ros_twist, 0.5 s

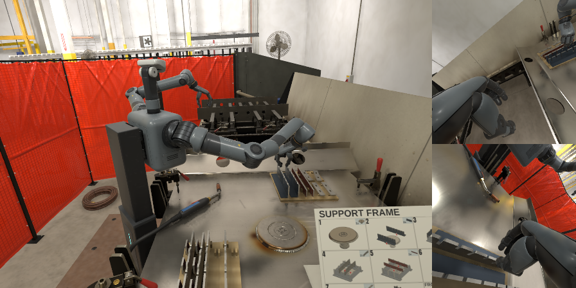R 606 -339 151, 20 11 -97, -53 85 -2, 13, tips 17 32 124, 25 62 125, 6 61 125, -13 40 67. L 516 241 425, 0 -1 -100, -92 39 0, 45, tips 17 -16 123, 26 -78 125, 6 -77 125, -15 -78 121. Base. Camera -410 -1058 714, 58 75 -34, 78 -63 -5

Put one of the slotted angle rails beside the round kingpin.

right_twist: {linear: {x: -0.007, y: 0.005, z: -0.026}, angular: {x: 0.01, y: -0.05, z: 0.54}}
right_gripper: {position: 0.013}
right_thumb: {thumb_x: 0.000, thumb_y: 0.000, thumb_z: 0.000}
right_index: {index_x: 0.000, index_y: 0.000, index_z: 0.000}
right_middle: {middle_x: 0.000, middle_y: 0.000, middle_z: 0.000}
right_ring: {ring_x: 0.000, ring_y: 0.000, ring_z: 0.000}
left_twist: {linear: {x: 0.000, y: 0.000, z: 0.000}, angular: {x: 0.00, y: 0.00, z: 0.00}}
left_gripper: {position: 0.045}
left_thumb: {thumb_x: 0.000, thumb_y: 0.000, thumb_z: 0.000}
left_index: {index_x: 0.000, index_y: 0.000, index_z: 0.000}
left_middle: {middle_x: 0.000, middle_y: 0.000, middle_z: 0.000}
left_ring: {ring_x: 0.000, ring_y: 0.000, ring_z: 0.000}
cmd_vel: {linear: {x: 0.000, y: 0.000}, angular: {z: 0.000}}
